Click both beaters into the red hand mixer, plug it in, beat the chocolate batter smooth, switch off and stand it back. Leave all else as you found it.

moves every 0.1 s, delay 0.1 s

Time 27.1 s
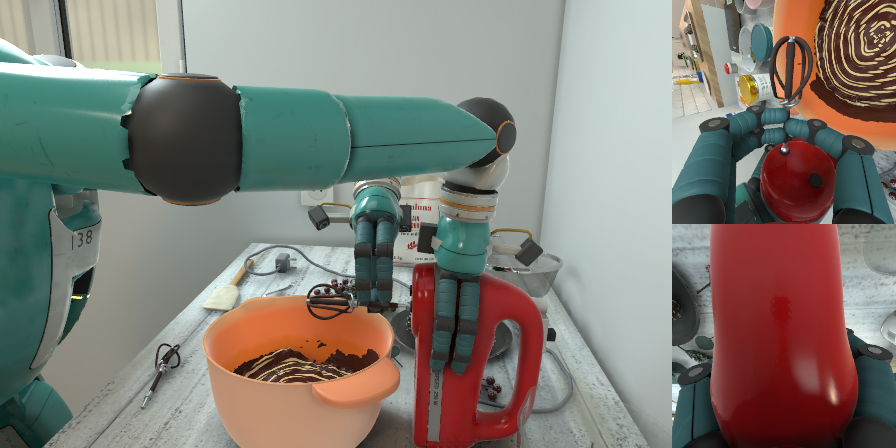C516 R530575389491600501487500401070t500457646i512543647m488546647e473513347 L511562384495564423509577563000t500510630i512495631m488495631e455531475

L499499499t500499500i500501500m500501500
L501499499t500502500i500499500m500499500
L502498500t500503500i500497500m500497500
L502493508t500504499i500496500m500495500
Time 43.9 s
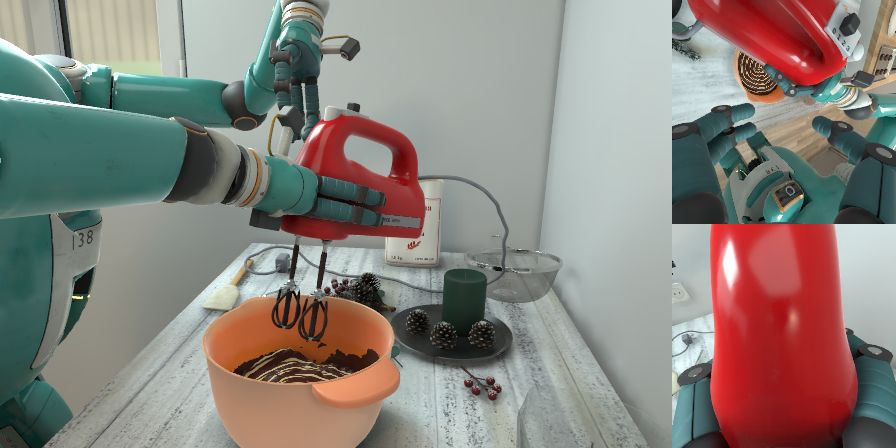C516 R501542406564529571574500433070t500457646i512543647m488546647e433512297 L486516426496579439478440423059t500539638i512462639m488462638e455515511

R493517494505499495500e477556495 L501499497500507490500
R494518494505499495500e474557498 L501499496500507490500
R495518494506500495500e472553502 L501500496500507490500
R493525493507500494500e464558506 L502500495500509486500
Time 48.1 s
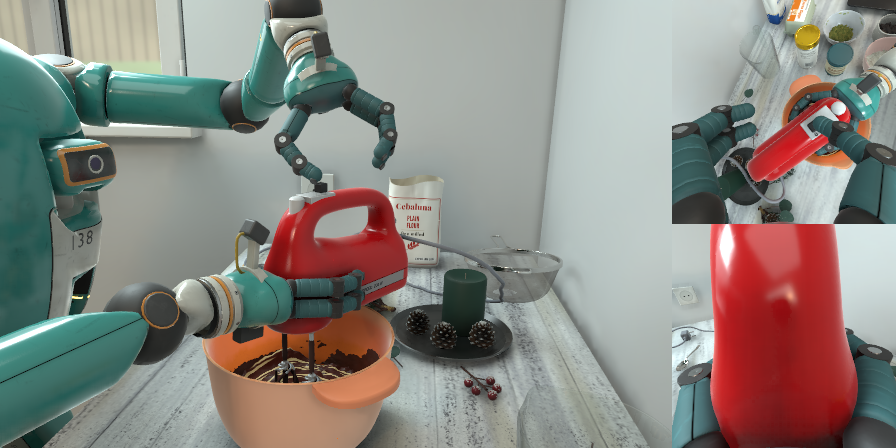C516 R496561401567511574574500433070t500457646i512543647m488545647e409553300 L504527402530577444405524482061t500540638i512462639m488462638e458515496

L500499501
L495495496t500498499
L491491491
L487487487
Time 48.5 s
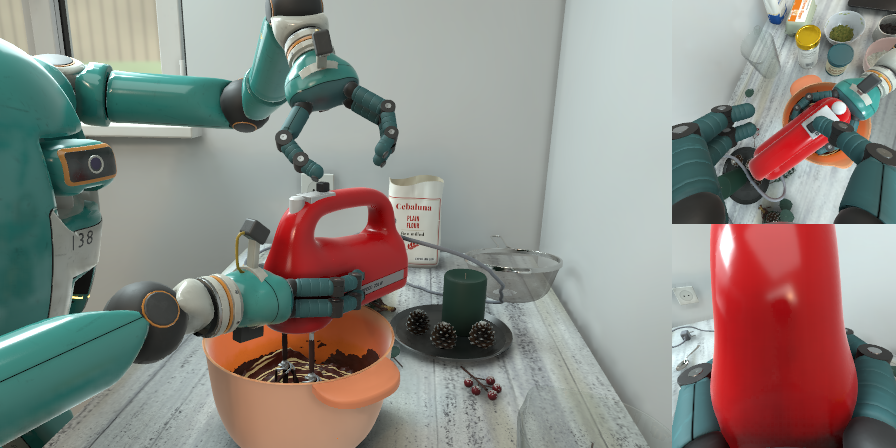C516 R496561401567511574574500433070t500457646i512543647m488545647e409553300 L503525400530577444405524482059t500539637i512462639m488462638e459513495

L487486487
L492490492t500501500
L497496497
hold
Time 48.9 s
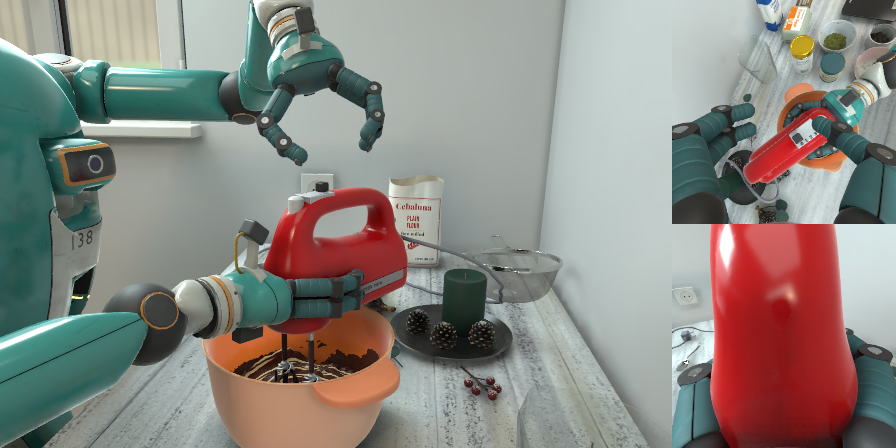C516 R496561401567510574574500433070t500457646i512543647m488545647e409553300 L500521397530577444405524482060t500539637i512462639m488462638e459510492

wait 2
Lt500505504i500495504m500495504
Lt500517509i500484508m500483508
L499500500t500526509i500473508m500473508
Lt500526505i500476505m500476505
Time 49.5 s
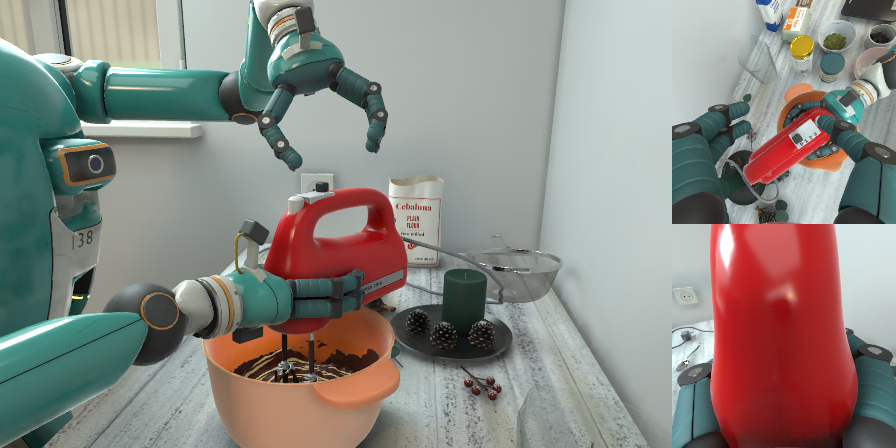C516 R496561401567510574574500433070t500457646i512543647m488545647e409553300 L500521397530577444405524482092t500555646i512446646m488446646e459510492

Li500480501m500480501
Lt500510498
Lt500505499i500495499m500495499
hold
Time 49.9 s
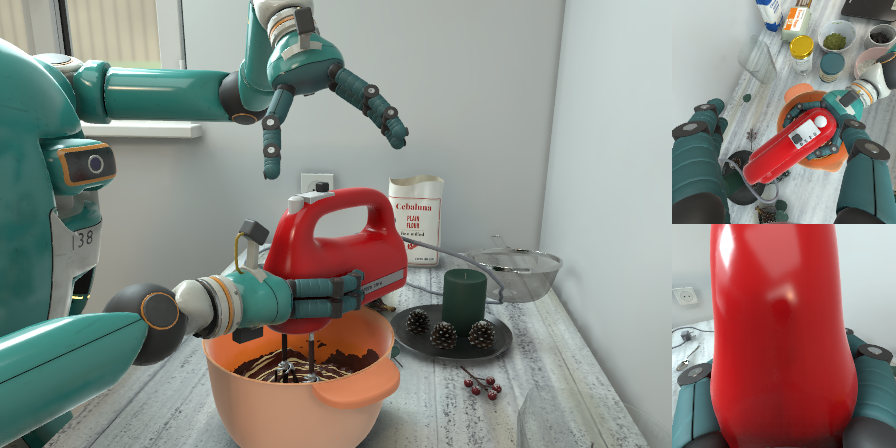C516 R496561401567510574574500433070t500457646i512543647m488545647e409553300 L499521397530577444405524482126t500574646i512426647m488426647e459510492

L498500504498500499500t500496500i500504500m500504500
L493500522492499499500t500488500i500512500m500512500
L488501543485498498500
L486502554481497498500t500491499i500510499m500510499
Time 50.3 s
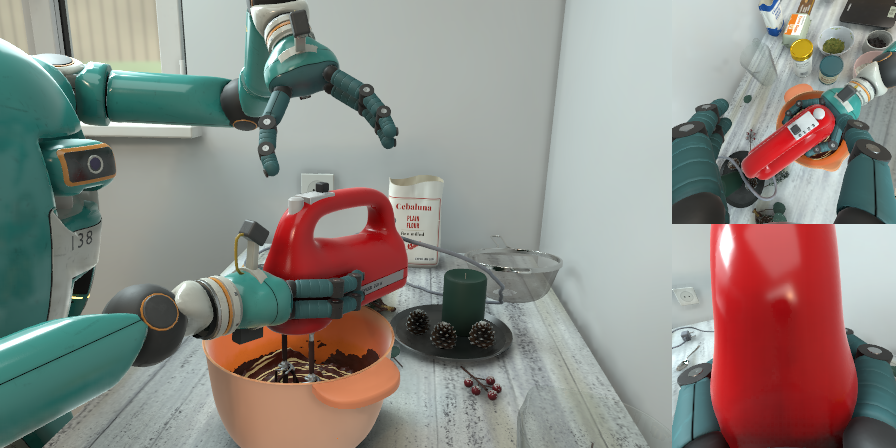C516 R496561400567510574574500433070t500457646i512543647m488545647e409553300 L496521408533567433406523476109t500563646i512438647m488438647e456518504

L485502555480497498500t500498501i500501501m500501501e469548560
L485502552481498498500t500483502i500512502m500512502e462548554
L484503552481498498500t500501500i500502500m500502500
L484503552481498498500t500501499
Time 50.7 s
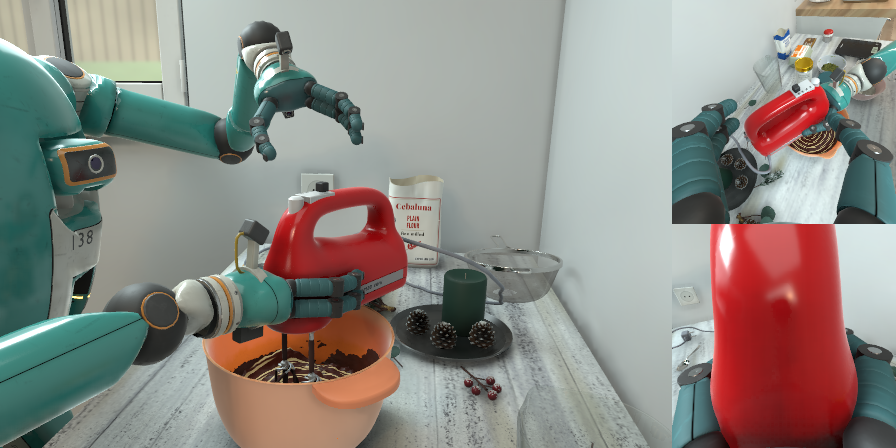C516 R496561400567510574574500433070t500457646i512543647m488545647e409553300 L490521431538544419408517466095t500556647i512445648m488445648e441538529

L485504552481497498500t500498499i500502499m500502499
L486505550483496499500t500476499i500517500m500517500
L485507549485496499500t500495500i500503500m500503500
L485509547486495500500t500508499i500494499m500494499e442530517
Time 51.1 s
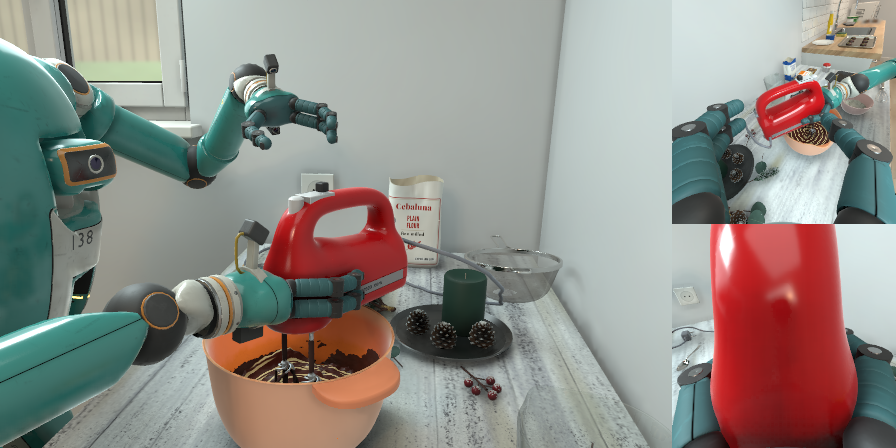C516 R496561401566510574574500433070t500457646i512543647m488545647e409553300 L484524453544522413410510457078t500547647i512451648m488451648e416553544

L486512546488494501500t500515499
L486515545490492502500
L487516544492491503500
L487519542494491505500
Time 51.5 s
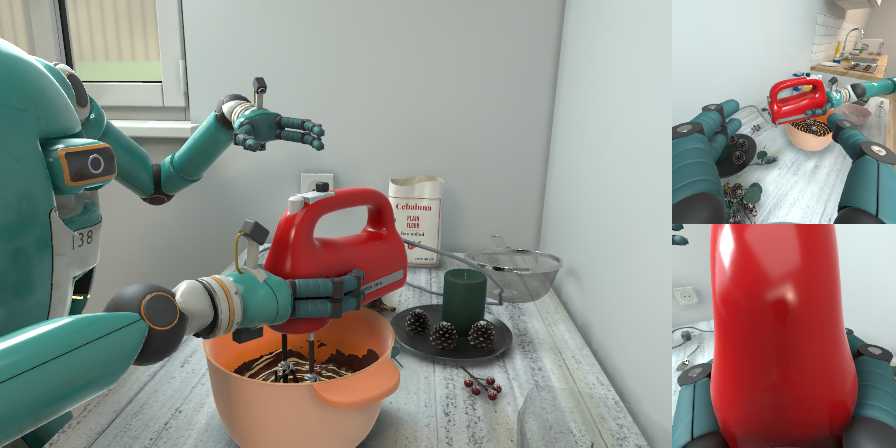C516 R496561401567510574574500433070t500457646i512543647m488545647e409553300 L479529471553512416415501447098t500558646i512443647m488443647e391562548

L487522541496490506500
L487524540498489507500
L487526539500488508500
L488529538502486509500
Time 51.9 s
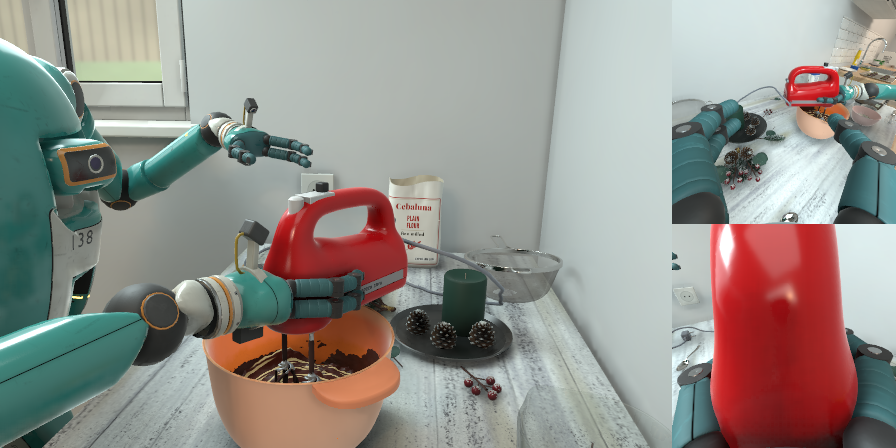C516 R496561401567510574574500433070t500457646i512543647m488545647e409553300 L473539489565516425426491434099t500559646i512443647m488443646e370564549

L488531537504485510500
L488532536505485512500
L488534535506485513500
L489535535507485513500e473489501
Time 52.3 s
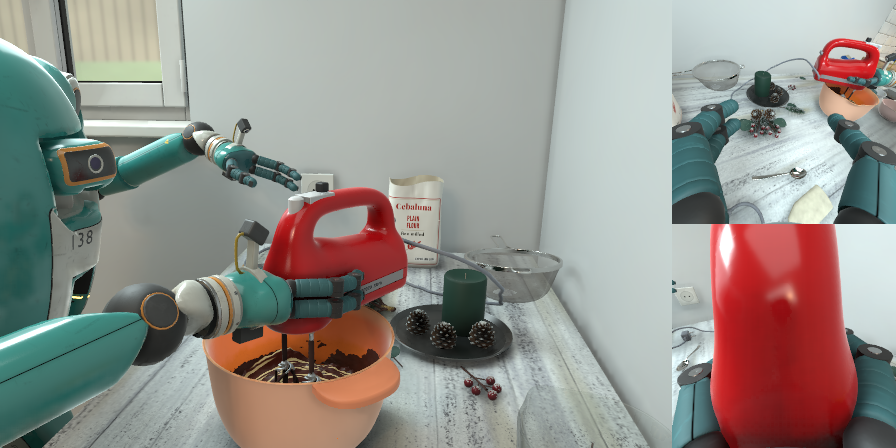C516 R496561401567510574574500433070t500457646i512543647m488545647e409553300 L468556507576535446447485416099t500559646i512443647m488443646e354559550

L489536534507484513500
L489536535507484513500
L489535534508484514500
L489536535508484514500
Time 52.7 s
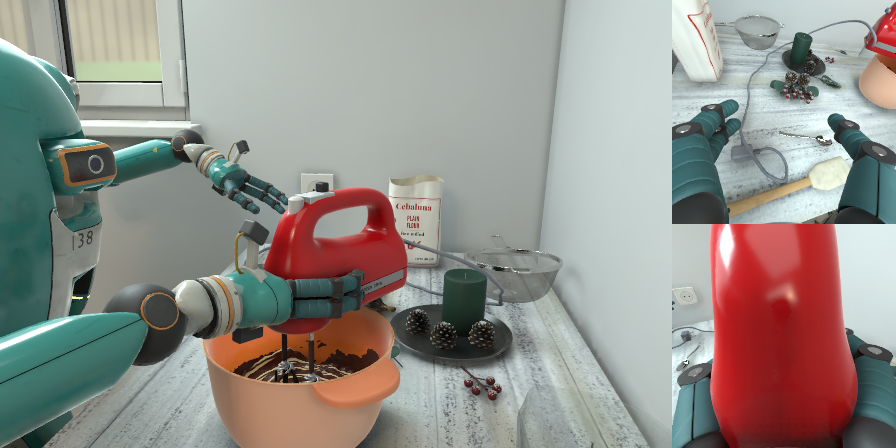C516 R496561401567510574574500433070t500457646i512543647m488545647e409553300 L463570521578553466469486406099t500559646i512442647m488442646e345555550

L490533532507485512500
L494521520504490508500
L498507507
hold
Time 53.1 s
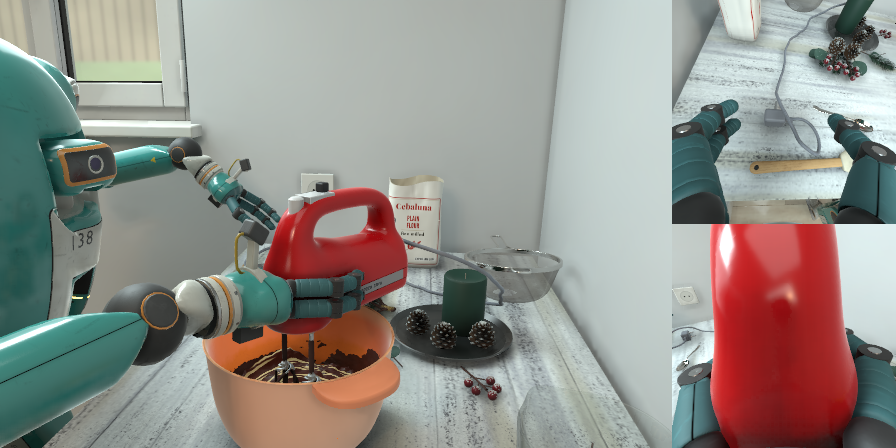C516 R496561401567510574574500433070t500457646i512543647m488545647e409553300 L461580530575564481484489402099t500559646i512442647m488442646e343555549

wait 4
L500499500
hold
hold
hold
L504511500500501500500t500490500i500509500m500509500
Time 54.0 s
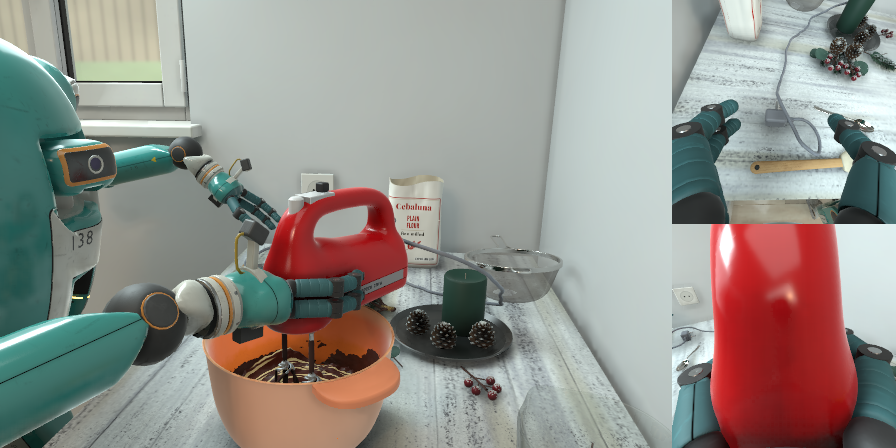C516 R496561401567510574574500433070t500457646i512543647m488545647e409553300 L461580530575564481484489402099t500559646i512443647m488443646e344555549

L509523500500502500500t500494500i500504500m500504500
L511528501500502500500t500480500i500514501m500514501
L510526501t500497500i500505500m500505500
L507522500500501500500t500497500i500505500m500505500
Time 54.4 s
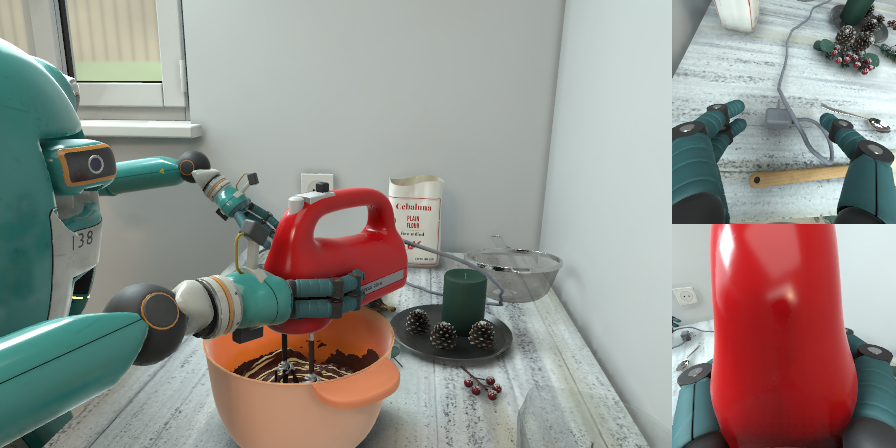C516 R496561401567510574574500433070t500457646i512543647m488545647e409553300 L465592530574564479482489402075t500546646i512453647m488453647e347559548

L504517500t500506500
L501516500t500501500i500501500m500501500
L500514500t500498500i500504500m500504500
L500508500t500480498i500516499m500516499
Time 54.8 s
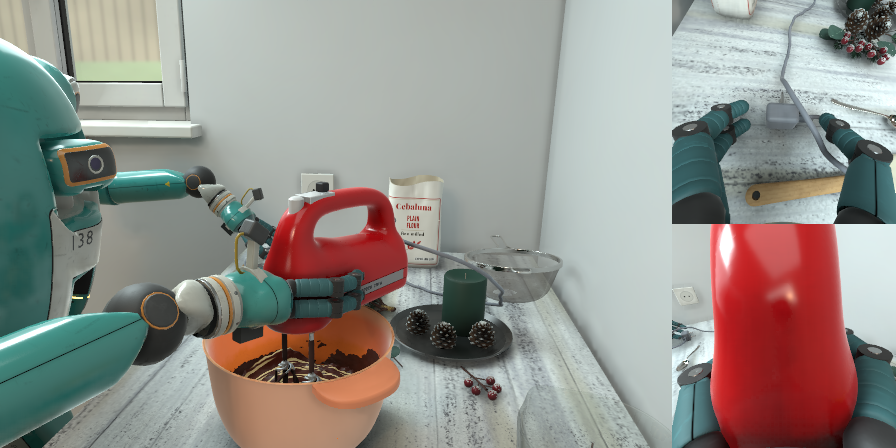C516 R496561401567510574574500433070t500457646i512543647m488545647e409553300 L466598530574564478481489402073t500547646i512456647m488456647e348561546

Lt500499500i500500499m500500499
L500500500i500496500m500496500
Lt500509500
hold
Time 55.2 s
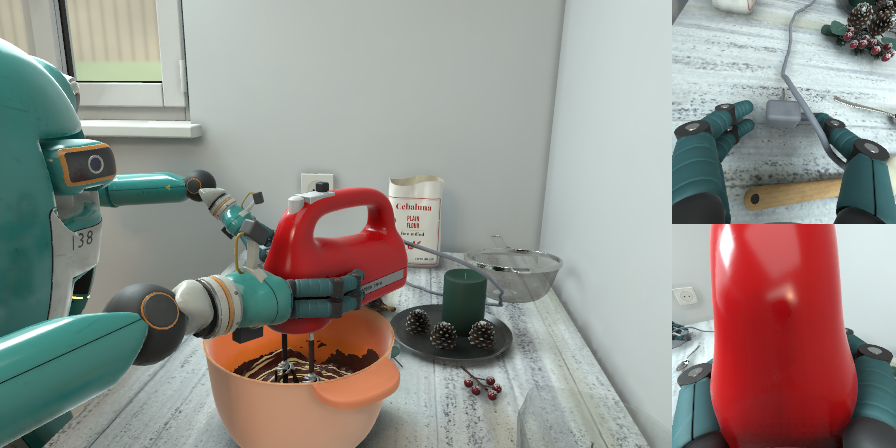C516 R496561401567510574574500433070t500457646i512543647m488545647e409553300 L466598530574564478481489402074t500546646i512455647m488455647e348562546

Lt500496499i500505500m500505500
Li500505500m500505500
Lt500495500i500505500m500505500
Lt500495500i500505500m500505500
Lt500495500i500505500m500505500
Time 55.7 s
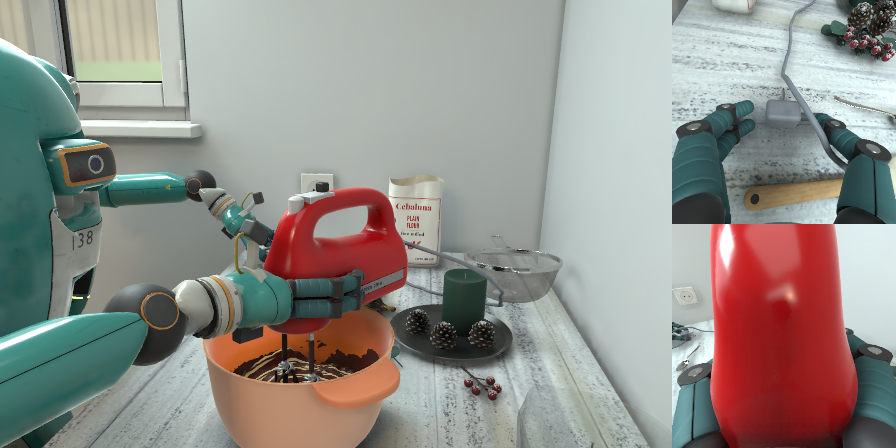C516 R496561401567510574574500433070t500457646i512543647m488545647e409553300 L466598530574564478481489402064t500541645i512460647m488460647e348562546

Lt500495500i500505500m500505500
Lt500495500i500505500m500505500
Lt500495500i500505500m500505500
Lt500495500i500505500m500505500
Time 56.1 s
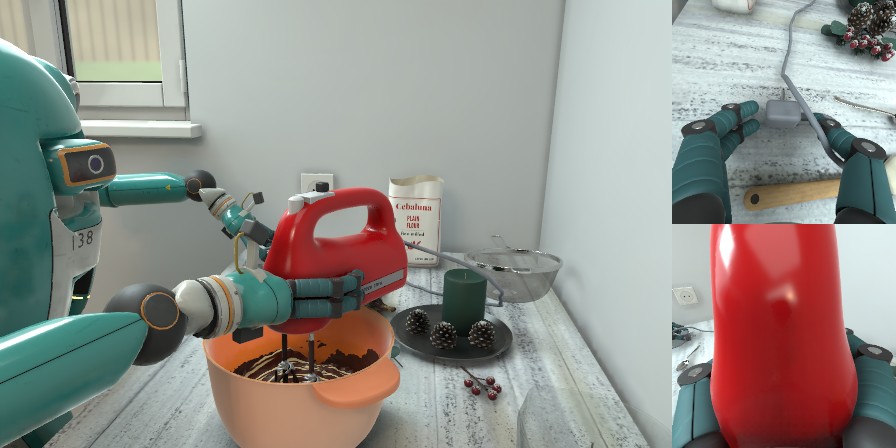C516 R496561401567510574574500433070t500457646i512543647m488545647e409553300 L466598530574564478481489402052t500535645i512466647m488466647e348562546

Lt500495500i500505500m500505500
Lt500495500i500505500m500505500
Lt500495500i500505500m500505500
Lt500495500i500505500m500505500
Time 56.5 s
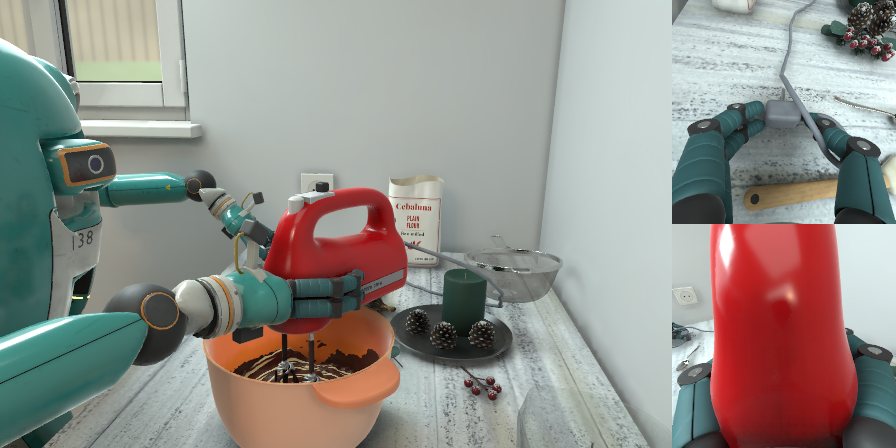C516 R496561401567510574574500433070t500457646i512543647m488545647e409553300 L466598530574564479481489402040t500529645i512472647m488472647e348562546

Lt500495500i500505500m500501500
Lt500499500i500501500m500501500
Lt500484495i500513496m500514496
Lt500469486i500525491m500526491
Lt500459478i500533486m500534486
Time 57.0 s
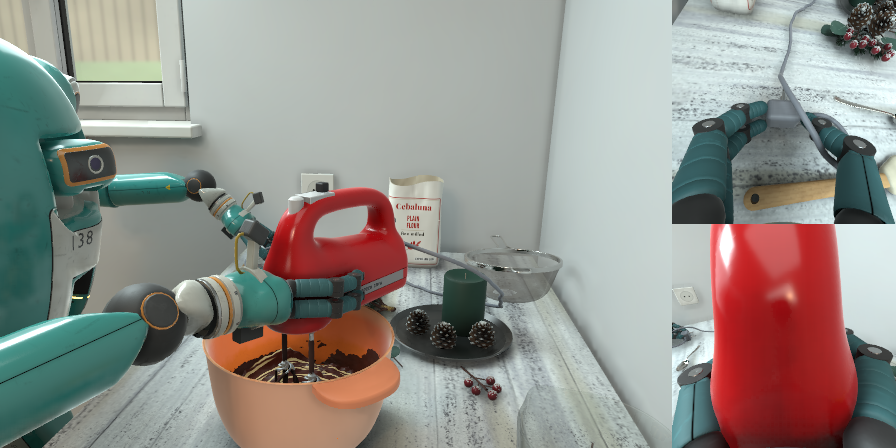C516 R496561401567510574574500433070t500457646i512543647m488545647e409553300 L466598530574564479481489402035t500526645i512475646m488474646e348562546

hold
hold
hold
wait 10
L500496500
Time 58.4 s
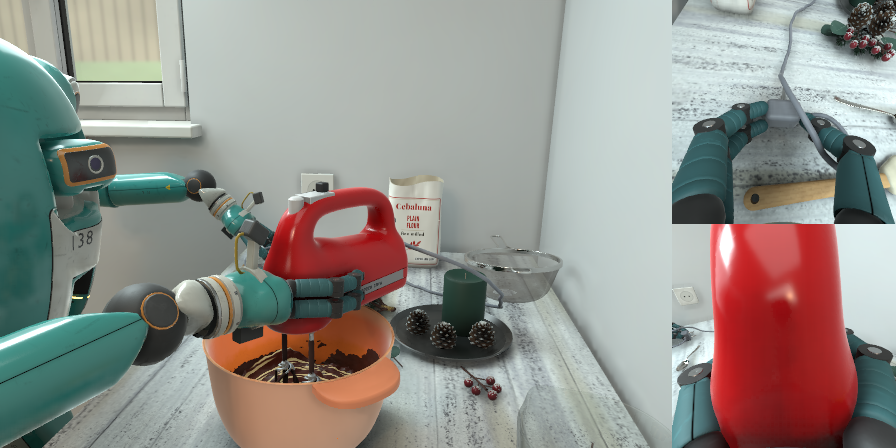C516 R496561401567510574574500433070t500457646i512543647m488545647e409553300 L466598530574564479481489402033t500525645i512475646m488474646e348562546

L500492500
L500487500e500499501
L499484500
L499482500
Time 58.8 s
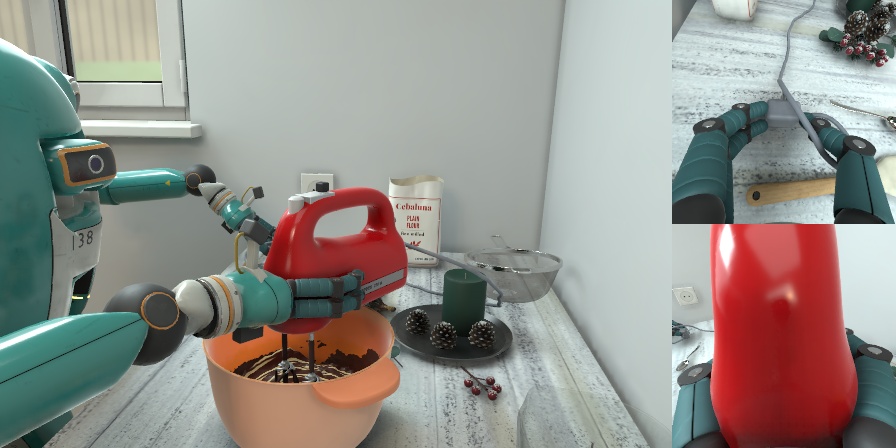C516 R496561401567510574574500433070t500457646i512543647m488545647e409553300 L466592530574564479481489402033t500525645i512475646m488474646e348561547

L499482500
L499488500
hold
hold
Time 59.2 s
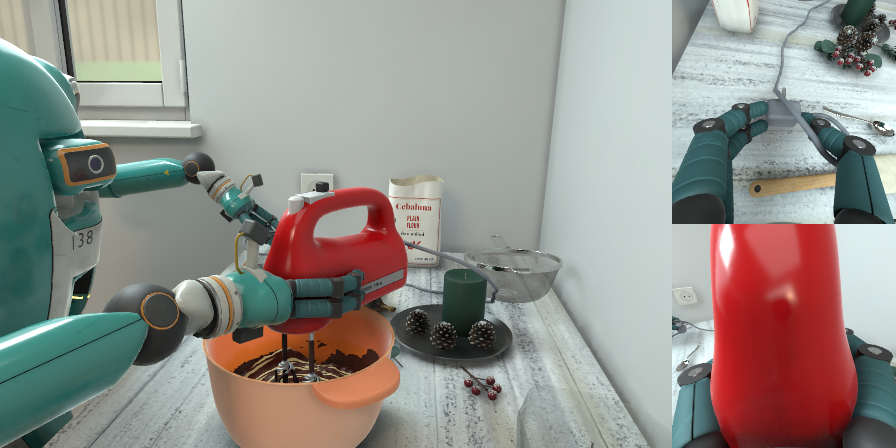C516 R496561401567510574574500433070t500457646i512543647m488545647e409553300 L466588530574564479481489402033t500525645i512475646m488474646e349559548

hold
Le500495504
Le500484511
L500499500e501477516
Le502474517
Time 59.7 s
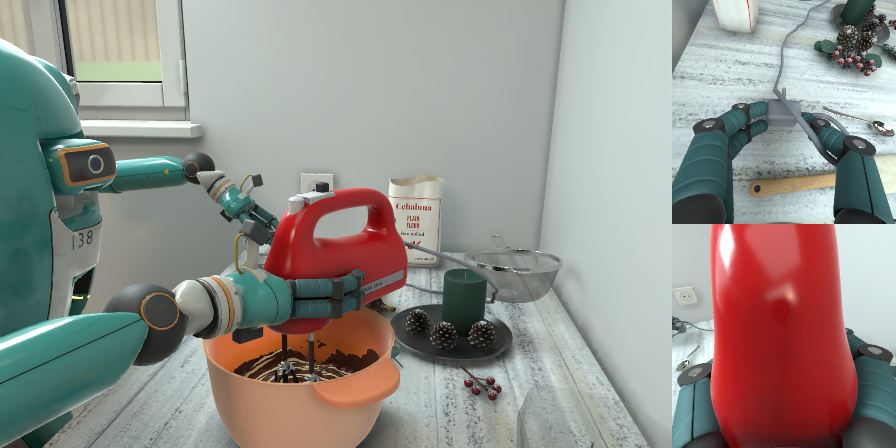C516 R496561401567510574574500433070t500457646i512543647m488545647e409553300 L466588530574564479481489402033t500525645i512475646m488474646e349553552

L499501500e503474516
L500496501494500500500e503473515
L500491504483498502500e502478511
L501487508475497503500e500487506
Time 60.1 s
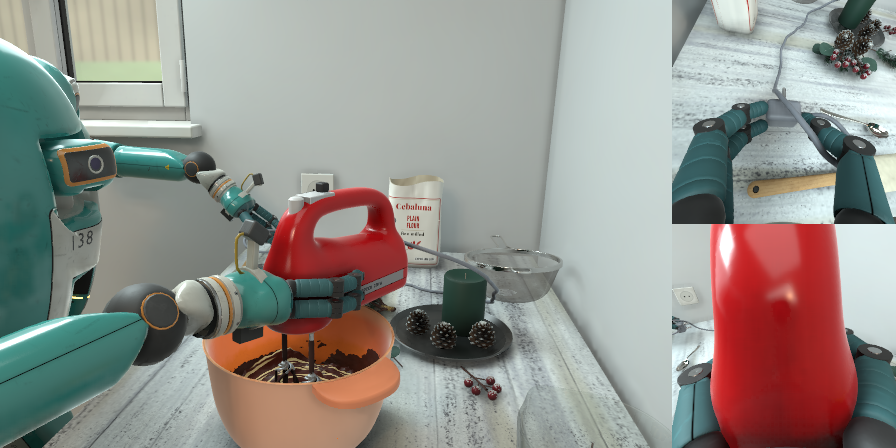C516 R496561401567510574574500433070t500457646i512543647m488545647e409553300 L467586531573561470484473405033t500525644i512475646m488474646e350542558

L502485509473497502500
L502484509473496502500
L502484508472496502500
L501484507472497502500e502517492
